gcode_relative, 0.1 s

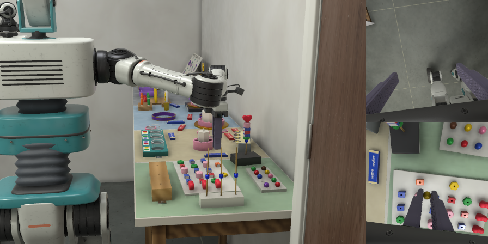R 147 -578 98, -1 -1 -100, -100 1 1, 17. L 406 172 312, 0 0 -100, 0 -100 0, 128. Base. Camera -1308 -262 556, 96 -13 -24, -13 -99 0

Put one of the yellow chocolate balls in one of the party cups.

T1 G91 G1 X17.9 Y14.2 Z-0.2 A0.0 B0.0 C0.0 S14.2
